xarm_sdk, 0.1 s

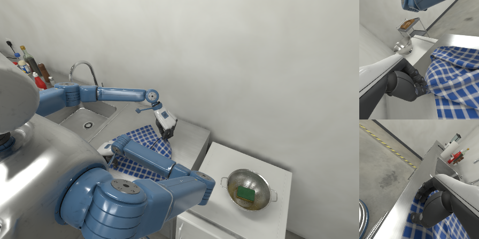R 397 194 82, 1 1 -100, 0 100 1, 46, tips 21 33 177, 33 100 178, 9 100 178, -14 58 94, -30 56 85. L 686 -24 157, -1 -1 -100, 27 96 -1, 0, tips 22 -51 178, 36 -69 178, 12 -71 179, -14 -61 79, -31 -59 72. Camera -10 -437 1149, 63 29 -72, 45 -89 3
right.set_servo_cartesian([397.4, 193.7, 82.4, 179.6, 0.5, 180.0])
right.set_gripper_position(286)
right.move_thumb(21.4, 32.9, 177.1)
right.move_index(33.4, 100.2, 177.8)
right.move_middle(8.8, 100.1, 177.7)
right.move_ring(-13.9, 57.6, 93.8)
right.move_little(-30.0, 55.6, 84.6)
left.set_servo_cartesian([686.4, -23.6, 156.5, -179.2, -0.3, 164.3])
left.set_gripper_position(0)
left.move_thumb(22.4, -51.1, 177.9)
left.move_index(35.6, -69.1, 177.8)
left.move_middle(12.0, -71.2, 178.7)
left.move_ring(-14.1, -61.2, 79.2)
left.move_little(-31.1, -59.2, 71.9)

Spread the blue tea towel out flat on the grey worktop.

right.set_servo_cartesian([397.2, 193.6, 81.4, 179.5, 0.5, 180.0])
right.set_gripper_position(291)
right.move_thumb(22.3, 32.7, 177.3)
right.move_index(33.4, 100.3, 177.8)
right.move_ring(-14.0, 57.6, 93.0)
right.move_little(-30.4, 55.6, 84.8)
left.set_servo_cartesian([699.8, -11.1, 153.3, -179.2, -0.4, 166.8])
left.move_thumb(25.1, -89.9, 161.9)
left.move_index(28.2, -53.6, 171.2)
left.move_middle(6.9, -54.7, 169.5)
left.move_ring(-14.3, -61.6, 78.9)
left.move_little(-30.4, -58.9, 72.3)
